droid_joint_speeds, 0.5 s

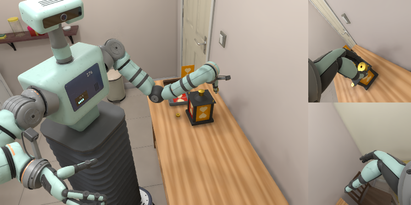R joints 3 77 25 127 -131 56 -86, 447 -342 581, 61 74 -27, 77 -63 0, 81, tips 13 -10 103, 18 89 104, 3 90 105. L joints 41 10 24 88 11 -145 137, 489 451 308, 23 10 -97, 38 -92 0, 22, tips 13 -23 104, 20 -57 105, 6 -56 104. Torso joints 427. Base. Camera 709 -502 1008, -41 65 -63, 87 49 -6

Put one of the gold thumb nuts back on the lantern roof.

[-0.01, 0.00, 0.01, 0.00, 0.00, 0.00, 0.00, 0.00, 0.000, 0.000, 0.000, 0.000, 0.000, 0.000, 0.000, 0.000, 0.000, 0.19, 0.22, 0.21, -0.74, -0.09, 0.18, 0.16, 0.91, 0.000, 0.000, 0.000, 0.000, 0.000, 0.000, 0.000, 0.000, 0.000, 0.000, 0.000, 0.000, 0.000]
